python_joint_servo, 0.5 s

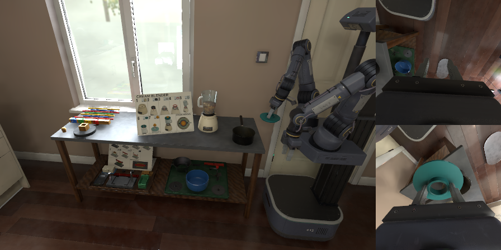R joints -35 23 12 119 -40 58 104, 340 -39 207, 22 -14 -97, 53 85 0, 55. L joints 33 8 17 124 -31 44 11, 334 323 146, 3 0 -100, -9 100 0, 46. Torso joints 430. Base. Camera 756 1262 811, 9 -87 -48, -99 -10 0
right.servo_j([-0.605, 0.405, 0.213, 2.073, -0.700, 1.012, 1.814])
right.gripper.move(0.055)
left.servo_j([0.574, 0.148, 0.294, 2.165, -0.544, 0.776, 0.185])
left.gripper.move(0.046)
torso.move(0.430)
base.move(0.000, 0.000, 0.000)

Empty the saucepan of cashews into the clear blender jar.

right.servo_j([-0.605, 0.404, 0.213, 2.074, -0.699, 1.012, 1.815])
right.gripper.move(0.045)
left.servo_j([0.574, 0.147, 0.294, 2.167, -0.545, 0.776, 0.186])
base.move(0.009, -0.025, 0.275)
